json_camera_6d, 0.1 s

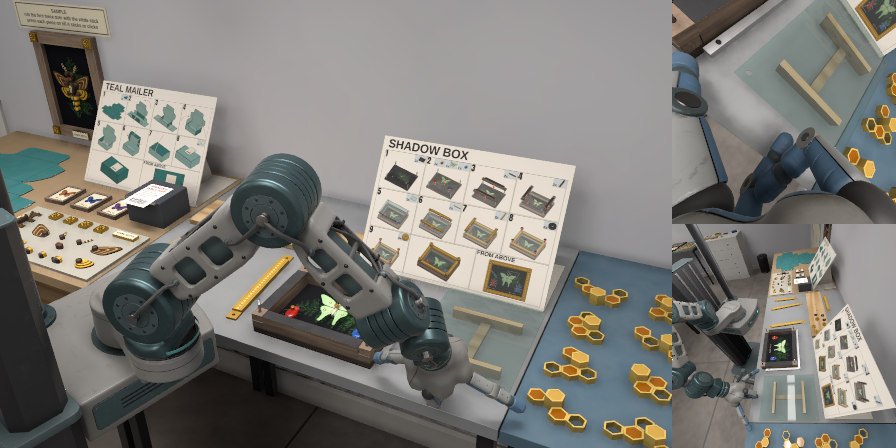R 190 274 1177, 27 49 83, 88 23 -42, 160, tips 0 -124 137, -23 0 98, 0 125 137, 3 0 147. Base. Camera 846, -4 -87 -48
{"arm": {"position": [0.190, 0.274, 1.177], "rotation": [0.399, -0.842, 0.364, 0.876, 0.233, -0.422], "gripper": 0.160, "thumb": [0.000, -0.124, 0.137], "index": [-0.023, 0.000, 0.098], "middle": [0.000, 0.125, 0.137], "ring": [0.003, 0.000, 0.147]}, "base": [0.000, 0.000, 0.000]}

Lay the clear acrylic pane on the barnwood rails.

{"arm": {"position": [0.192, 0.291, 1.191], "rotation": [0.400, -0.842, 0.361, 0.875, 0.235, -0.423], "gripper": 0.160, "thumb": [0.000, -0.126, 0.136], "index": [-0.023, 0.000, 0.098], "middle": [0.000, 0.126, 0.136], "ring": [0.004, 0.000, 0.146]}, "base": [0.000, 0.000, 0.000]}
